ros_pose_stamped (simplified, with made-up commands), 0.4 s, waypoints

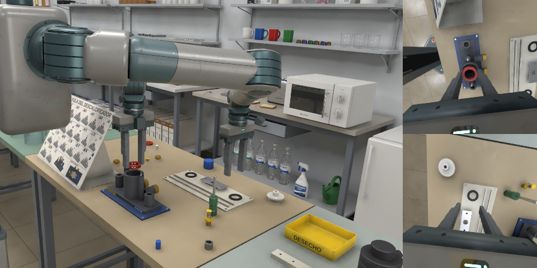R 657 -212 101, 0 0 -100, -100 0 0, 58. L 361 -33 140, 0 0 -100, 100 1 0, 46. Base. Camera -276 -1027 590, 66 70 -28, 74 -67 5
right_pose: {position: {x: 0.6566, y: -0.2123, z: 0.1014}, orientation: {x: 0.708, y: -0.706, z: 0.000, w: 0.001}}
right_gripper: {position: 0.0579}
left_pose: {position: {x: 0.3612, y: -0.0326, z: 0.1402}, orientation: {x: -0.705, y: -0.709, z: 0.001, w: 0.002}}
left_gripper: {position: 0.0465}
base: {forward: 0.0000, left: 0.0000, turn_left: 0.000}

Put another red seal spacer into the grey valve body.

right_pose: {position: {x: 0.6567, y: -0.2126, z: 0.1013}, orientation: {x: 0.708, y: -0.706, z: 0.001, w: 0.002}}
left_pose: {position: {x: 0.3605, y: -0.0335, z: 0.1178}, orientation: {x: -0.705, y: -0.709, z: 0.001, w: 0.001}}
left_gripper: {position: 0.0383}
base: {forward: 0.0001, left: -0.0001, turn_left: 0.000}
